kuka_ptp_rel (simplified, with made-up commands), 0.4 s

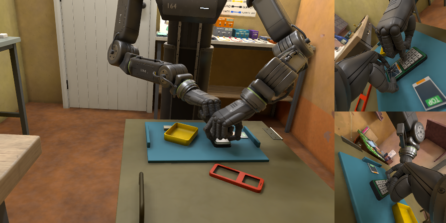R joints 17 7 -49 88 16 -26 -6, 493 118 29, 40 32 -86, 51 70 50, 0, tips 18 37 68, 14 40 105, 5 37 63, -9 34 56, -19 33 50. L joints 37 29 -43 74 75 -65 -56, 540 135 16, 0 -2 -100, -27 96 -2, 18, tips 14 -18 91, 14 -60 92, 5 -37 58, -8 -35 52, -18 -34 47. Torso joints 693. Base. Camera 1144 59 331, -92 -10 -38, -13 99 6

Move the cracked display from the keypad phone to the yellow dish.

R: PTP_REL {A1 0.04, A2 -0.01, A3 -0.01, A4 -0.08, A5 0.04, A6 0.02, A7 -0.01}
L: PTP_REL {A1 0.21, A2 0.40, A3 0.10, A4 1.18, A5 -0.07, A6 -0.58, A7 1.03}
L: GRIP(2.7)
L: SET_thumb({thumb_x 1.0, thumb_y -3.9, thumb_z -1.6})
L: SET_index({index_x 1.1, index_y 3.6, index_z -2.2})
L: SET_ring({ring_x 0.0, ring_y 0.1, ring_z -1.7})
L: SET_little({little_x -0.3, little_y 0.0, little_z -2.1})
